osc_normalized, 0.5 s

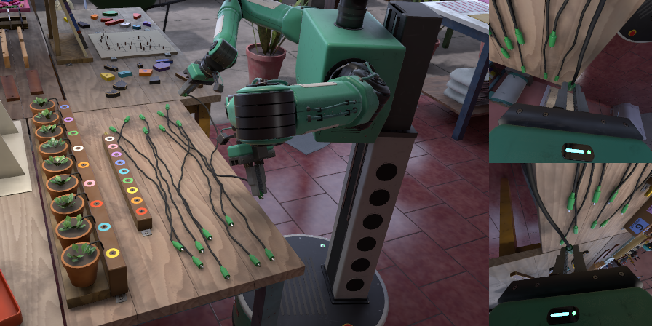R 495 -261 100, 59 -24 -77, 69 65 32, 12. L 296 300 100, -22 50 -83, -84 -53 -10, 12. Camera 465 1272 803, -11 -84 -54, -99 8 8

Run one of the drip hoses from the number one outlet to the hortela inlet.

[0.075, 0.364, 0.349, 0.529, -0.101, -0.124, 0.99, 0.248, -0.032, 0.330, -0.212, -0.302, 0.194, 1.00]
